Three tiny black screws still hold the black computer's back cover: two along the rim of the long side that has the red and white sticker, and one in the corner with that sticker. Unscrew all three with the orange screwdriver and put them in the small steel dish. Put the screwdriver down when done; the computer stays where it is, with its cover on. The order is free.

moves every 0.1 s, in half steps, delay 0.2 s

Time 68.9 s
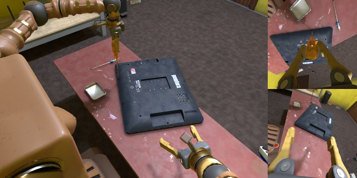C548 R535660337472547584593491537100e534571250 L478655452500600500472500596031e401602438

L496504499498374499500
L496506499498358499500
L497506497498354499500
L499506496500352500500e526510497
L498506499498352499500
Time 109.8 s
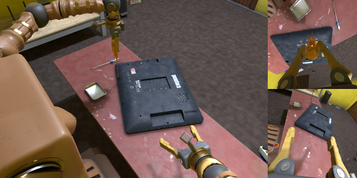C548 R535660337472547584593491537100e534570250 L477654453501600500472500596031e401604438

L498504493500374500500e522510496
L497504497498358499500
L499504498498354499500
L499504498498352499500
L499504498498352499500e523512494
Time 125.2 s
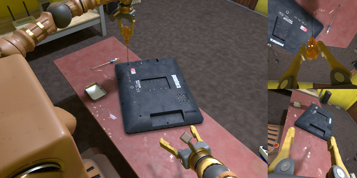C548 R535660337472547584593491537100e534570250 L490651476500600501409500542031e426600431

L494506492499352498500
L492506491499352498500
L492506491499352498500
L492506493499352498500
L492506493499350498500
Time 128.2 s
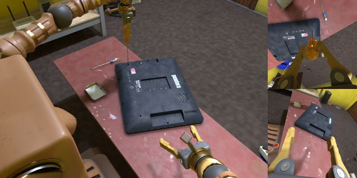C548 R535660337472547584593491537100e534570250 L490651476501600501469499595031e426600431

L492504491
L492498491
L492492491500508500500
L492490491500546500500
L491492489502592501500
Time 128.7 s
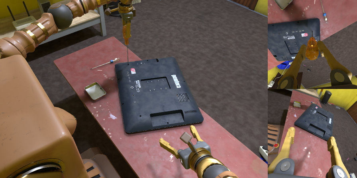C548 R535660337472547584593491537100e534570250 L490651477501600501469499595031e426600431

L491496489502626501500
L490498491502640501500
L493496489502644501500
L492496491502646501500
L492498491502646501500
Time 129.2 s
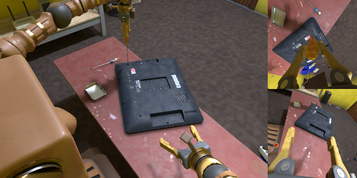C548 R535660337472547584593491537100e534570250 L490650476501600501528499596031e425600431

L496498493501646502500e544512478
L496498493501646502500
L496500493501648502500
L490502493502648501500
L492498491502648501500
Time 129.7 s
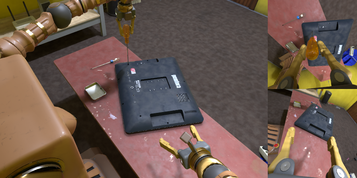C548 R535660337471547584593491537100e534570250 L490649476501600501597499524031e426600431

L492496491502646501500
L495496494499646502500
L495498494499646502500
L490498491502648501500
L492498491502648501500
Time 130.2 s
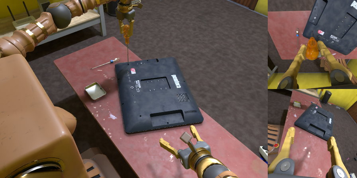C548 R535660337472547584593491537100e534570250 L490650476501600501570500428031e425600431

L490498491502648501500
L495498494499646502500
L495498490501646502500
L492498491502646501500
L492498491502648501500
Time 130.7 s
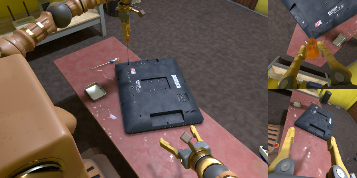C548 R535660337472547584593491537100e534570250 L490650476501600501473501404031e425599431

L490498491502648501500
L495498490501648502500
L495498490501646502500
L495498494499646502500
L490498491502646501500
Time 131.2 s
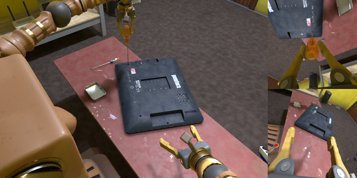C548 R535660337472547584593491537100e534570250 L490650476501600501403501475031e425599431

L490498491502640501500
L492498491502602501500
hold
hold
hold
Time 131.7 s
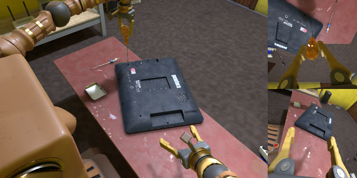C548 R535660337472547584593491537100e534570250 L490650476501600501426500567031e425598431

hold
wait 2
L494502492500502500500
L493506494
L494512492
hold
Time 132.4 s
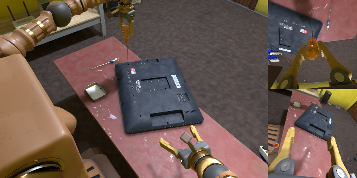C548 R535660337472547584593491537100e534570250 L490650476501600501432500573031e426598431

L491506489501492498500
L490506493499454498500
L492506491499408498500
L493506489499374498500e537518482
Re507510519 L493506489499358498500e537520482
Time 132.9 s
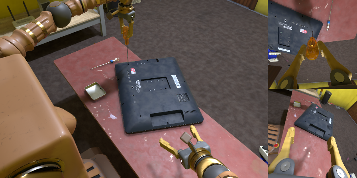C548 R535660337472547584593491537100e534570250 L490651476501600502428500569031e425599431

L495506490499354498500
L493506496497352497500
L493506496497350497500
L494506492499350498500
L492506491499350498500
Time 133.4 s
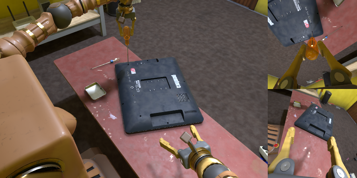C548 R535660337472547584593491537100e534570250 L490651476500600501402501482031e426600431

L492506493499352498500
L492506493499352498500
L492506493499352498500
L493506488501352498500
L490506491499352498500
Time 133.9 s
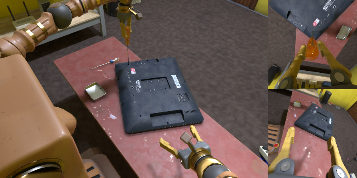C548 R535660337472547584593491537100e534571250 L490651476501600501466501406031e426600431

L493506494498352499500
L493506496496350499500
L494506492498350499500
L490506491499350498500
L490506491499352498500
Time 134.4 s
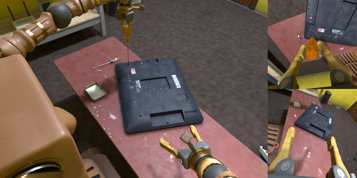C548 R535660337472547584593491537100e534571250 L490650476501600501564500423031e426600431

L494506492498352499500
L494506492498352499500e541518481
L494506492498352499500
L490506491499352498500
L492506491499352498500
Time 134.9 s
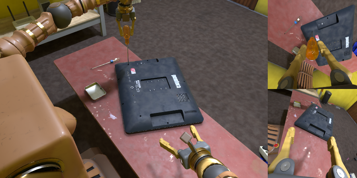C548 R535660337472547584593491537100e534571250 L490650476501600501598499517031e426600431

L493506489499352498500
L490506493497350497500
L490506493497350497500
L493506496496358499500
L495506490498398499500
